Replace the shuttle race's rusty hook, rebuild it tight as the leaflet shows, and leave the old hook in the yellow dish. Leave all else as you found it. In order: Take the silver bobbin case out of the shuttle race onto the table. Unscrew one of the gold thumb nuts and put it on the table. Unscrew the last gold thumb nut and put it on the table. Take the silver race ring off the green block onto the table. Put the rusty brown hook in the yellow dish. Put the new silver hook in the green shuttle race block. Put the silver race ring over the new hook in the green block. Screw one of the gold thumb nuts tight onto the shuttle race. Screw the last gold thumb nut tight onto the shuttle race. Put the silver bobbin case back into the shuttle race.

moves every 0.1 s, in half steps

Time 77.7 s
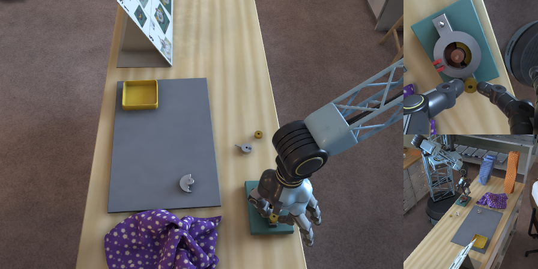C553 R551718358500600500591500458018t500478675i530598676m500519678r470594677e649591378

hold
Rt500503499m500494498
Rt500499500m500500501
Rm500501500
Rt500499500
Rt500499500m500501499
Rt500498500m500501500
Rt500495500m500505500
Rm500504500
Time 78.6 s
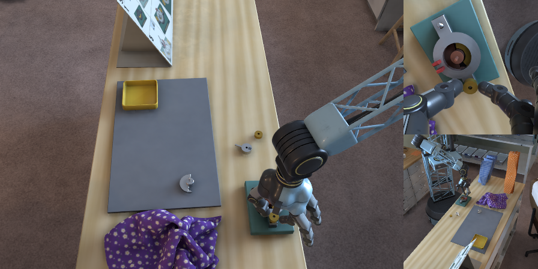C553 R551718358500600500590500457024t500475675i530598676m500522678r470594677e649591378

Rt500497500i500508496m500504500r500509496
Ri500515491r500517491
R500500500500514500500i500515491r500523486
R500500500500536500500i500511492r500520486e496486489
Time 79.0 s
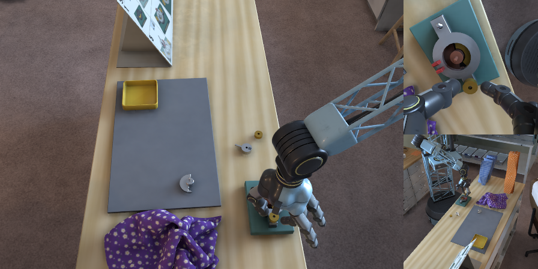C553 R551718358500600500589500454031t500472675i530610669m500526678r470609669e648590377

R500498500500560500500i500510492
R500498500500578500500i500506495r500508493e486468471
R500500500502586499500i500508494r500505496
R499500498500590500500e480466465
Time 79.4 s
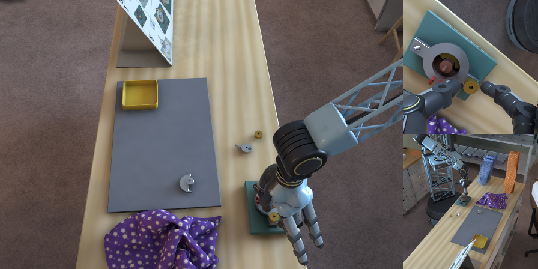C553 R551718358500600501552500414031t500472675i530616664m500526678r470623658e645584371

R499498498500592500500
R502498499500592500500i500506495e484468463
R500500500500590500500
R500500500500592500500
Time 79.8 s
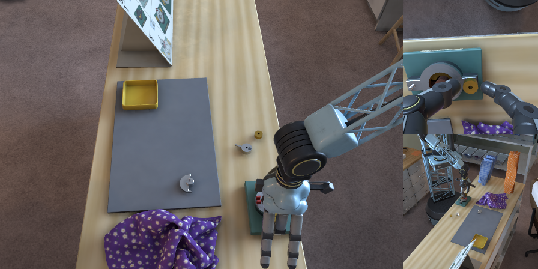C553 R551718358500600500493500400031t500472675i530622659m500526678r470625657e641577363

R500498500500594500500
R500498500500594500500e478474462
R500498500500594500500
R500500500500596500500
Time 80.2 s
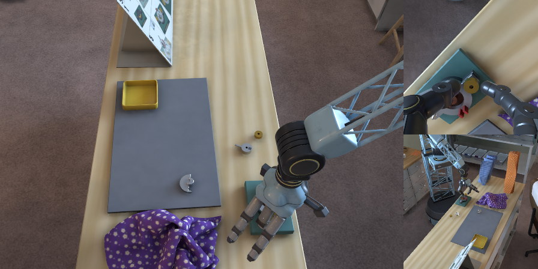C553 R551718358500600500429500430031t500472675i530623658m500526678r470624657e636570354

R499500498500596500500
R500500500500594500500e480484461
R501500502500596500500
R500498500500598500500
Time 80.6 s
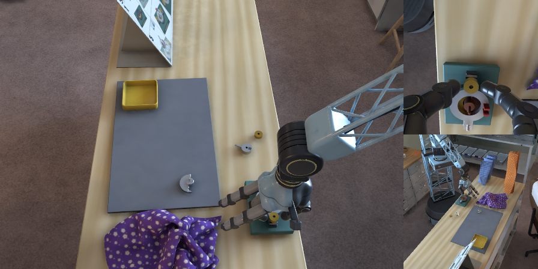C553 R551718358500600500400500505031t500472675i530623658m500526678r470624657e631566345

R499498498500598500500
R500500500500600500500e477488463
R501500502500596500500
R500500500500580500500
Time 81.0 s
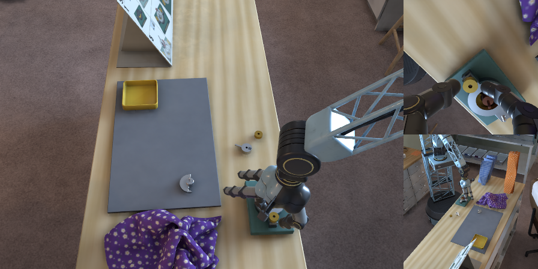C553 R551718358500600500430500572031t500472675i530623658m500526678r470624657e626563336

R499498498500560500500
R500498500500532500500
hold
hold
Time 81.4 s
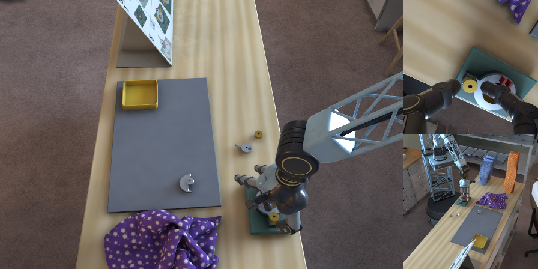C553 R551718358500600500454500589031t500472675i530623658m500526678r470624657e624562332

hold
Rt500501500m500498500
Rt500504500m500495500
hold
Rt500504500m500495500
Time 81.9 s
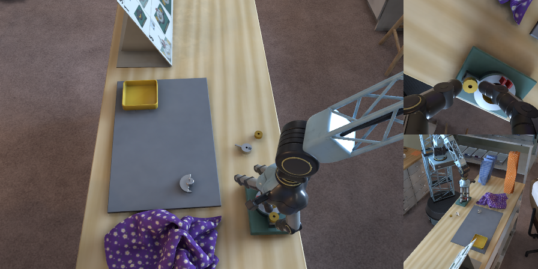C553 R551718358500600500453500588024t500475675i530623658m500522678r470624657e624562332

Rt500504500m500495500
Rt500501500m500495500
Rm500497499
Rt500504499i500499501m500492497r500498502
Rt500508498i500494505m500488495r500493506
Rt500507498i500491508m500490496r500491508
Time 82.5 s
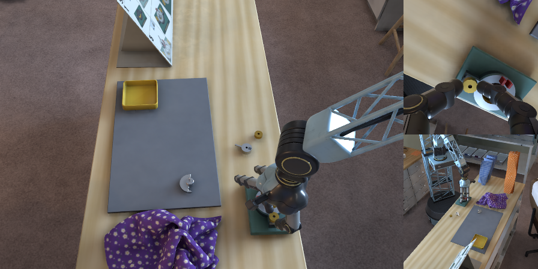C553 R551718358500600500453500588020t500476676i530620661m500519678r470621660e624562332

Rt500505499i500491507m500493498r500491507
Ri500493506r500492506
R500500500500496500500
R500500500500478500500
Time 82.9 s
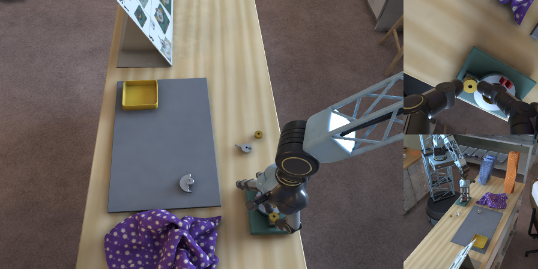C553 R551718358500600500452500588020t500477676i530611668m500520678r470609670e624562333

R500500500500454500500i500499501
R500500500500428500500t500505498i500497502m500492497
R500500500500408500500t500506498i500496503m500490496r500502499e523512540
R502500499500402500500t500507498i500497502m500488496r500501499
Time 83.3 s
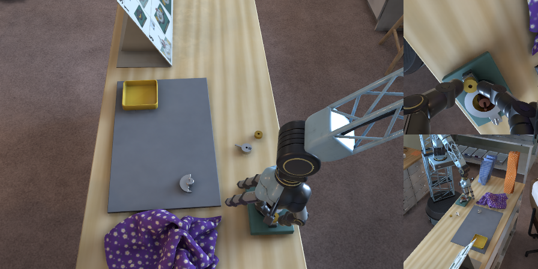C553 R551718358500600500411500545019t500477676i530609670m500520678r470608670e627564338

R502500499500402500500t500508497i500498501m500487495
R502500499500400500500i500499500m500486495
R502500499500400500500r500496502e525520548
R502500499500402500500r500494503
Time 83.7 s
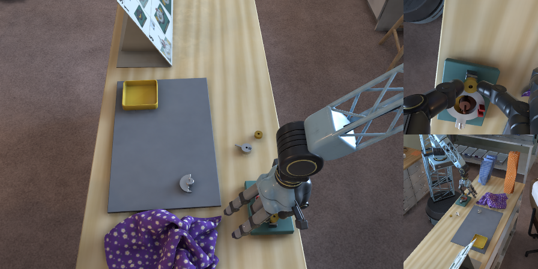C553 R551718358500600501404500471019t500478675i530602674m500520678r470607671e632567348

R503500501500404500500r500494503
R502500499500406500500r500494503
R503500501500406500500r500494503e524528546
R503502501500406500500
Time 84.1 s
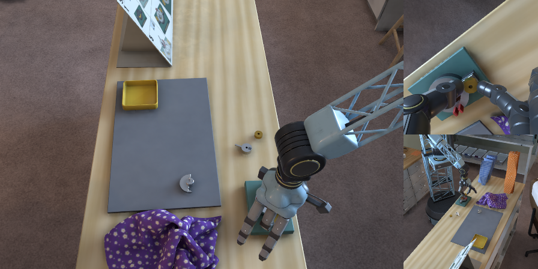C553 R551718358500600501448501415019t500478675i530601674m500520678r470599674e638572357

R503500501500406500500r500495502
R503500501499408498500
R503502501499410498500
R501502502500410500500e522536543
